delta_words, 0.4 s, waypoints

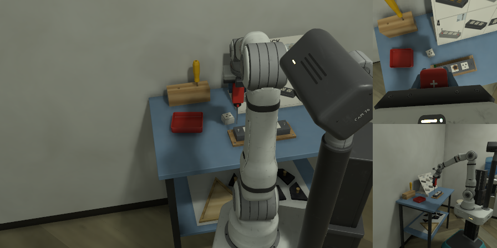R 145 733 1119, 1 91 41, 100 0 -1, 42. Base. Camera 958, -4 62 78, 100 6 0

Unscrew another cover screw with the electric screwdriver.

R left 60 up 15 away 69 ccw 2 close 10 B500500500
